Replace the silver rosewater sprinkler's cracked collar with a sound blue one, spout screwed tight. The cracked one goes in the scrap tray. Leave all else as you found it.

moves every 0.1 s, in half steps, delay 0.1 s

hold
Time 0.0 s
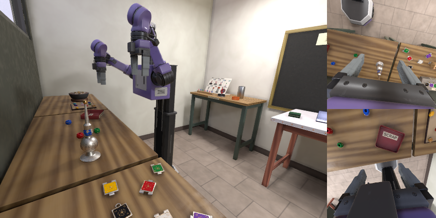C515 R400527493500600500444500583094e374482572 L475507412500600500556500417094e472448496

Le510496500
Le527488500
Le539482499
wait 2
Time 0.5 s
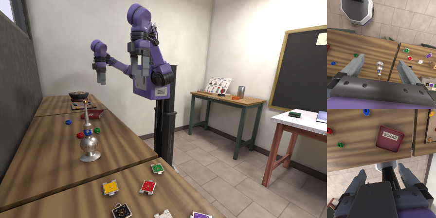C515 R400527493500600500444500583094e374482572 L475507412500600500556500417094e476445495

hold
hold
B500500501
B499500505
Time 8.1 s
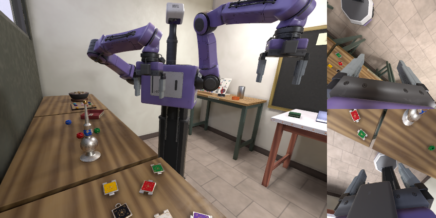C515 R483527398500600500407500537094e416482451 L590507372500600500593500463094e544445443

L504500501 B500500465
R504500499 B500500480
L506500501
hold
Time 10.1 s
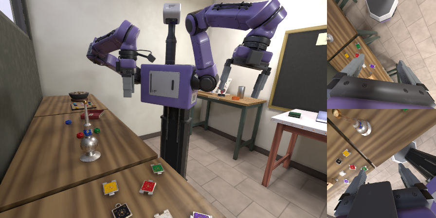C515 R466526396500600500506500600094e411484458 L556518368478597503597523487094e537446442

R472496481500624502500 L396546505516460528500
R471496483500624500500 L396546505518460529500e489506493
R470496481500624500500 L396546507520460529500
R469496483500622500500 L396546507520460527500
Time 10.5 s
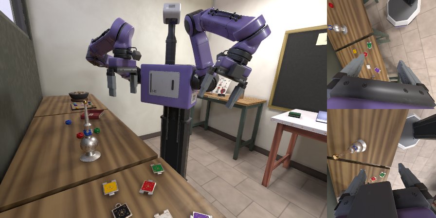C515 R462525393500600500569500572094e410487458 L539526369462592506592537512094e535447441

R469498483500622502500 L394546504522462528500
R471496483500622502500 L396546505525462526500e497506479
R472496481500622502500 L396546505527464527500e506504475
R472496481500622500500 L396546505527464527500e519500470
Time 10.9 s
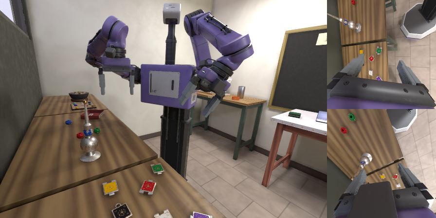C515 R457525390500600500599500512094e410488457 L522533370448585508581546536094e534448438

R470496481500622500500 L396544505529466527500
R469496483500624500500 L398544505529466527500
R469496483500624500500 L398542505531468526500
R469496483500624500500 L398544505533468526500e503518451
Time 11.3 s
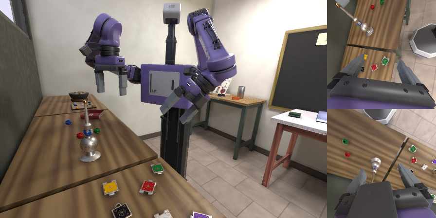C515 R452524387500600500584500446094e410490457 L506541371434575510565549558094e538449432

R469496483500622500500 L396542505535470527500e500524447
R469496483500622502500 L397544503535470527500
R471496483500622502500 L397544503535472525500
R472496481500622502500e504520491 L399544503537472525500
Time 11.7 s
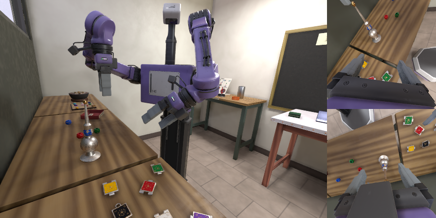C515 R447524384500600500530500405094e410492456 L489548372423563512547543577094e538453423

R472496481500622500500 L399542503537474525500
R472496481500622500500 L398542505539476525500e493550433
R469498483500622500500 L399542503539478525500e489558432
R469498483500622500500 L401544504542480524500e487564431
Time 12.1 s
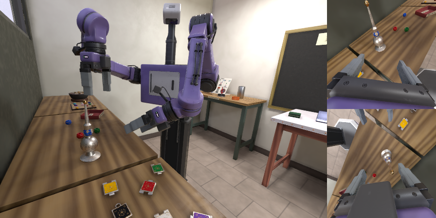C515 R442523381500600500462500407094e410495454 L472555373414549513531530590094e537460412

R469496483500622500500 L401544504542480524500e489572434
R471496483500624500500 L405542505542482524500e488576438
R472496481500624500500 L413538503538486521500
R473496484500620500500 L426530501533488518500
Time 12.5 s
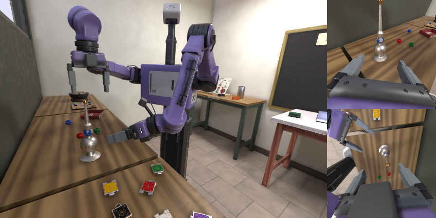C515 R437522378500600500412500453094e412497453 L457562374407534514519511598094e534472402

R475496486500602500500 L445522500524492514500
R480498489500578500500 L463516502516494510500
R489498493500548500500
L492504500
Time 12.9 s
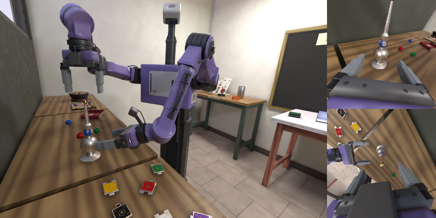C515 R433522376500600500400500501094e413498451 L449565374405526514515500599094e533480398

hold
hold
hold
R500504500500504500460 L491504502500500500488
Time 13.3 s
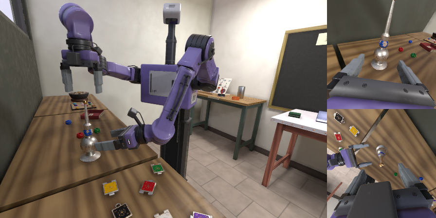C515 R433522376500600500400500505094e413498451 L449565374404526514515500599094e533480397

R500512500500510500460 L483510504
R500524500500518500460 L464520506
R500534502500524500481 L449526507e464530504
R500540502500530500500 L440526509
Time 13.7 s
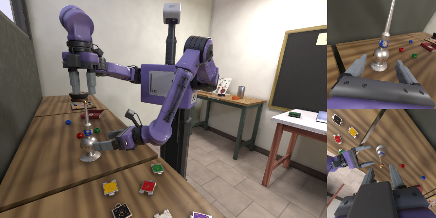C515 R433525376500600500401500513036e412501451 L444567374404526514515500599082e531483397

R500542502500532500500 L438524510
R500542500500534500500 L440520511
R500542500500532500500 L442516509
R500536500500528502500 L451512507
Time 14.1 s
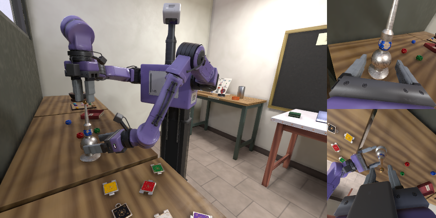C515 R433532376500600500405500531036e411507451 L434571376404526515515500599082e525488398

R500526500500520500500 L462510506
R500516500500512500500 L476506505
hold
hold
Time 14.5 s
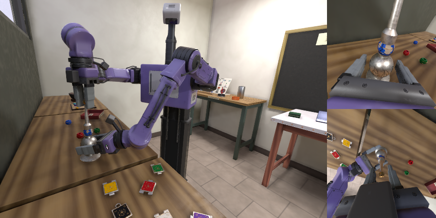C515 R433535376500600500408500539036e411510451 L429572377404526514515500599082e522491399

L500500500
hold
hold
R500500502500500500464 L500500500500500500460
L500500500500500500460
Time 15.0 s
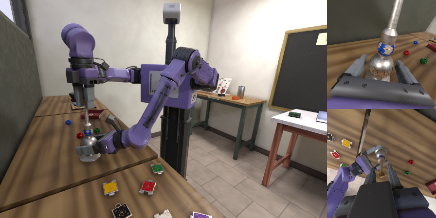C515 R433535376500600500408500539036e411510451 L429572377404526514515500599064e522491399

L500500500500500500460
R500500500 L500500500500500500490
L500498500500500500490
L500498500500500500490
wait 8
R502500500500454500500
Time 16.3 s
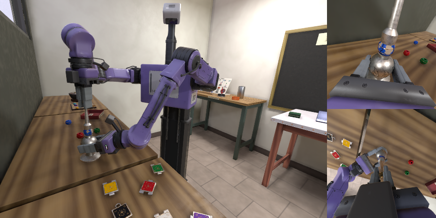C515 R433535376500600500408500539014e411510451 L429572377404526514515500599059e522491399

R502498500500408500500
R501498502500368500500
R500498502500356500500
R500496502500354500500
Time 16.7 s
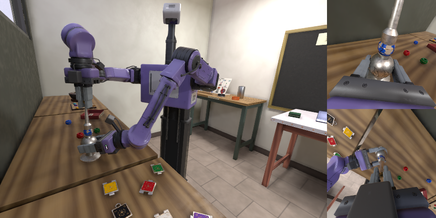C515 R433535376500600500400500492014e410507452 L429572377404526514515500599059e522491399

R500496502500352500500
R500496502500352500500 L502498500
R500496502500352502500
R501496502500352502500
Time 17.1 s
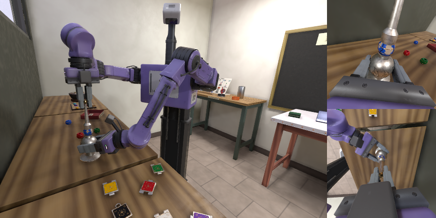C515 R433535376501600500439500421014e409503453 L429572377405526514515500599059e522491399

R500496500500352502500
R500496500500352500500
R500498500500352500500
R500498500500352500500
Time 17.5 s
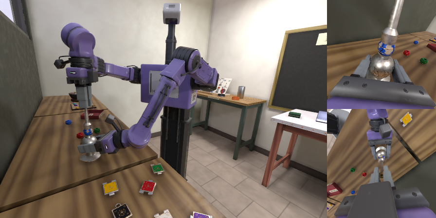C515 R433535376500600500517500401014e409499454 L429572377405526514515500599059e522491399

R500498502500352500500
R500496502500352500500e501486502
R500496502500352500500
R500496500500352500500
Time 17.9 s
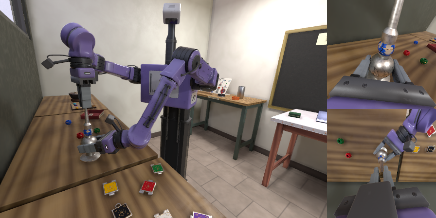C515 R433535376500600500584500446014e409496455 L429572377405526514515500599059e522491399

R500496500500352500500
R502496500500352500500
R501498502500352500500
R501498502500352500500
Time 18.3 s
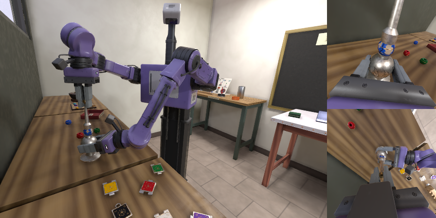C515 R433535376500600500597500526014e409493455 L429572377404526514515500599059e522491399

R500498502500352500500
R500496502500352500500
R500496500500350500500
R502496500500350500500
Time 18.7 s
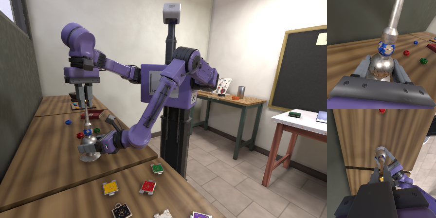C515 R433535376500600500546500589014e410490456 L429572377404526514515500599059e522491399

R502496500502352500500
R501498502500352500500e502494499
R501498502502352500500
R500498502500352500500
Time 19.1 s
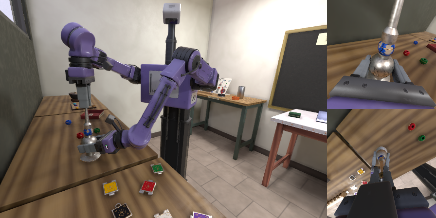C515 R433535376500600500465500594014e410489457 L429572377404526514515500599059e522491399

R501498502502358500500
R501498502502390500500e527446508
R501496502e531440509
R500496502500474502500e526446510
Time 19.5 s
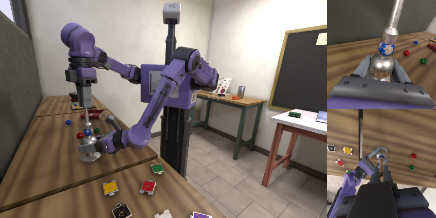C515 R433535376500600500411500546014e413483457 L429572377404526514515500599059e522491399

hold
hold
hold
hold
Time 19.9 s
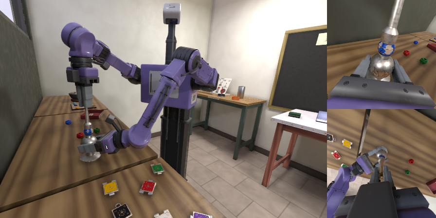C515 R433535376500600500409500541014e414480458 L429572377404526514515501599059e522491399

hold
R500498500500506500515
R500498502500514500500
R500498502502532500500
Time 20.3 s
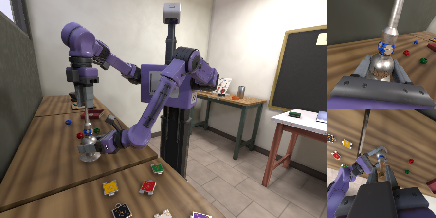C515 R433535376500600499410501543029e414480458 L429572377405526514515500599059e522491399

R500500502502552500500
R500500500500584502500
R500500500500614502500
R500500500500634500500
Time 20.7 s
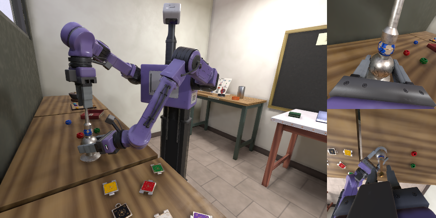C515 R433535376500600500434500575029e414480458 L429572377405526514515500599059e522491399

R500498500500644500500
R502500500500646500500
R502500500500646500500
R501500502498646500500
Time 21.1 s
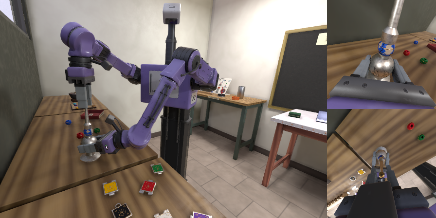C515 R433535376500600500508500600029e415481458 L429572377405526514515500599059e522491399

R500500502498646500500
R500500502500646500500
R500500500500646500500
R502500500500646500500
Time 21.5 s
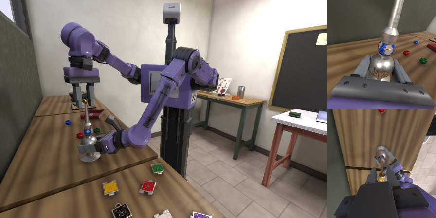C515 R433535376500600500578500562029e414481458 L429572377405526514515500599059e522491399

R502500500500646500500
R502500500500646500500
R500500502500646500500
R500498500500646500500
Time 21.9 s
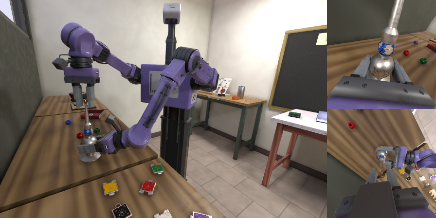C515 R433535376500600500599500485029e414481458 L429572377405526514515500599059e522491399

R500498500500646500500
R502500500500646500500
R501500502500646500500
R501500502500646500500
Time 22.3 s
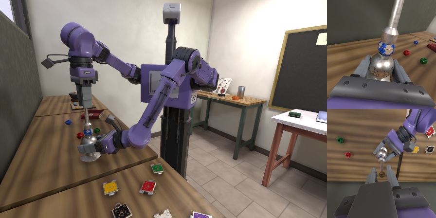C515 R433535376500600500557500418029e414481458 L429572377405526514515500599059e522491399

R500500502500646500500e504492501
R500500500500646500500
R500500500500646500500
R502498500500648500500
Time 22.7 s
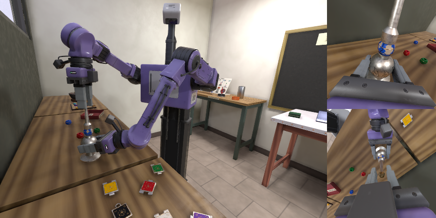C515 R433535376500600500479500402029e414481458 L429572377405526514515500599059e522491399

R500500502500648500500
R500500502500646500500
R500500502500646500500
R502500500500646500500
